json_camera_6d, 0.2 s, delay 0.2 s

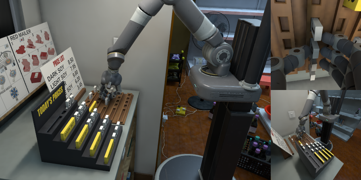R -158 29 1316, -21 74 64, -97 -26 -2, 17, tips 0 -21 176, 30 18 178, 0 19 178, -30 19 178. Base. Camera 1541, 4 -89 -46
{"arm": {"position": [-0.158, 0.029, 1.316], "rotation": [-0.151, 0.622, -0.768, -0.965, -0.260, -0.021], "gripper": 0.017, "thumb": [0.000, -0.021, 0.176], "index": [0.030, 0.018, 0.178], "middle": [0.000, 0.019, 0.178], "ring": [-0.030, 0.019, 0.178]}, "base": [0.000, 0.000, 0.000]}

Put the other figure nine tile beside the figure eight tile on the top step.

{"arm": {"position": [-0.158, 0.028, 1.316], "rotation": [-0.151, 0.622, -0.768, -0.965, -0.260, -0.021], "gripper": 0.009, "thumb": [0.000, -0.017, 0.176], "index": [0.030, 0.015, 0.178], "middle": [0.000, 0.015, 0.178], "ring": [-0.030, 0.015, 0.178]}, "base": [0.000, 0.000, 0.000]}
